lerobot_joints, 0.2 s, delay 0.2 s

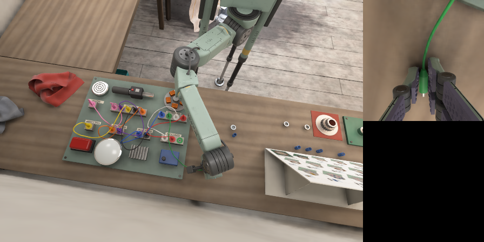R joints 42 102 -91 69 -77 93 100, 844 -71 19, -1 3 -100, -96 -29 0, 11. Torso joints 566. Base. Camera 932 -192 772, -35 -1 -94, -12 99 4
{"j1.pos": 42.3, "j2.pos": 101.8, "j3.pos": -91.0, "j4.pos": 69.0, "j5.pos": -76.8, "j6.pos": 92.9, "j7.pos": 99.9, "grip.pos": 9, "t1.pos": 566.2, "forward.pos": 0.0, "left.pos": 0.0, "turn_left.pos": 0.0}

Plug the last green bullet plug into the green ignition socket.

{"j1.pos": 42.4, "j2.pos": 104.2, "j3.pos": -89.4, "j4.pos": 68.0, "j5.pos": -75.5, "j6.pos": 94.9, "j7.pos": 98.4, "grip.pos": 7, "t1.pos": 566.3, "forward.pos": 0.1, "left.pos": -0.1, "turn_left.pos": 0.0}
